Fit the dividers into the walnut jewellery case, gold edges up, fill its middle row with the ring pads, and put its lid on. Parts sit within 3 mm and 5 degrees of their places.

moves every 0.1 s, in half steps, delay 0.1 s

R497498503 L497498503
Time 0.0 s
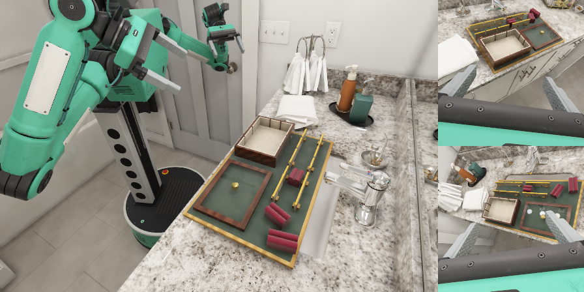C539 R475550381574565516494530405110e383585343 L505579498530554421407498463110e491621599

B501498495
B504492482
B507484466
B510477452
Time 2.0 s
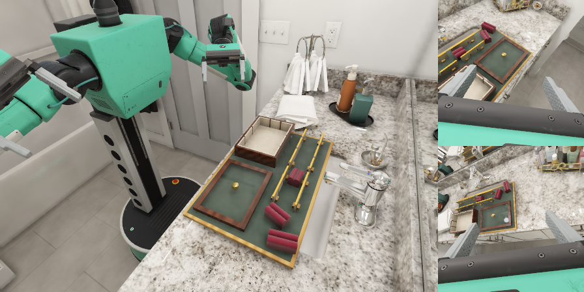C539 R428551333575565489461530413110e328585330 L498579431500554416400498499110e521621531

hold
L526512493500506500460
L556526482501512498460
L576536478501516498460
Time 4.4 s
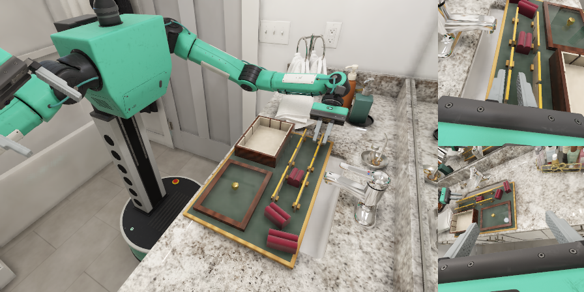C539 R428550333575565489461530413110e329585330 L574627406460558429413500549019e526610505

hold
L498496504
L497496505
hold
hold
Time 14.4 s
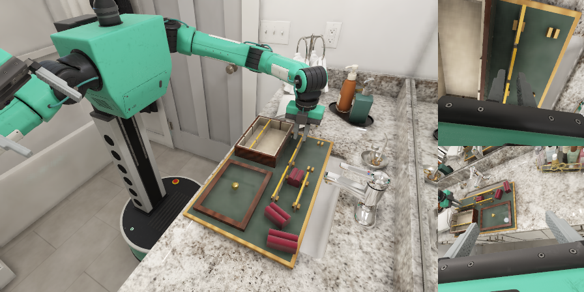C539 R428551333575565489461530413110e329585330 L562630417501600500587499451019e534589505

L499518502
L497534501499502502500
L497538501
L499532502
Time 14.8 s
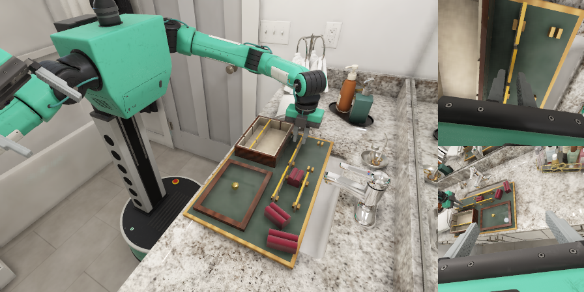C539 R428551333575565489461530413110e329585330 L562634416500600499587499451019e534591505

L499522502
L498514504
hold
hold
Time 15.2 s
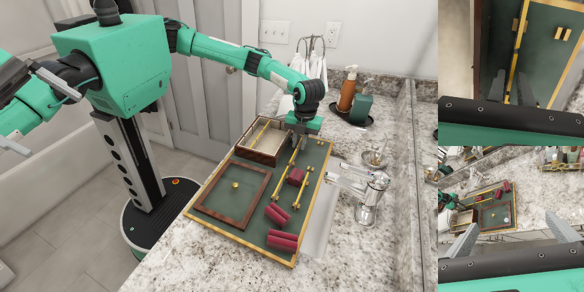C539 R428551333575565489461530413110e329585330 L562640416500600500587500450019e533593505

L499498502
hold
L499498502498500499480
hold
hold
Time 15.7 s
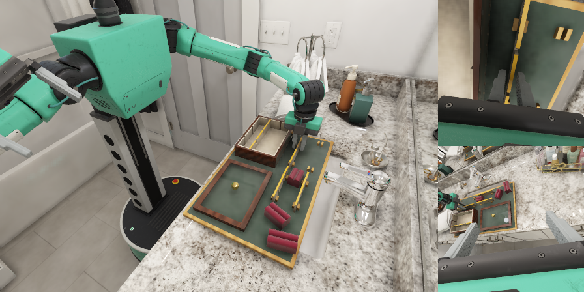C539 R428551333575565489461530413110e329585330 L562640416500600499587499450007e533594505

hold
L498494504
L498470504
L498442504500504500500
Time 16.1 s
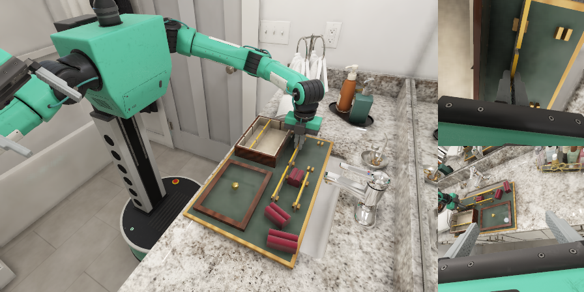C539 R428551333575565489461530413110e329585330 L561640416501600499587499450003e533594506

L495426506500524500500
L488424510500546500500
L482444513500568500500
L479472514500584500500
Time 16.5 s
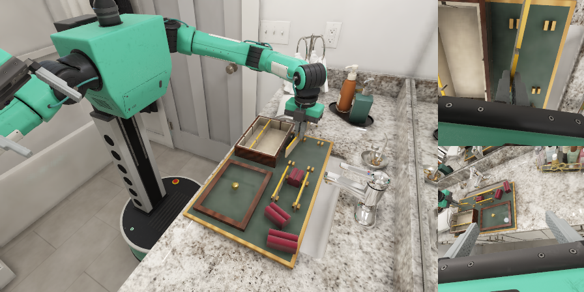C539 R428551333575565489461530413110e329585330 L560626417501600499576499435004e535587507

L478490513500588500500
L478496513500588500500
L478498513500590500500
L478498513500588500500
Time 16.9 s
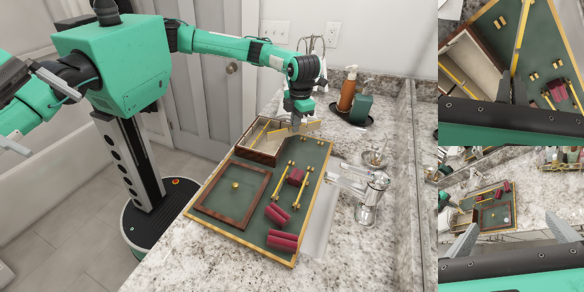C539 R428551333575565489461530413110e329585330 L556622419500600499521499402003e536584510

L477498515500590500500
L477498515500590500500
L478498513500590500500
L478498513500590500500
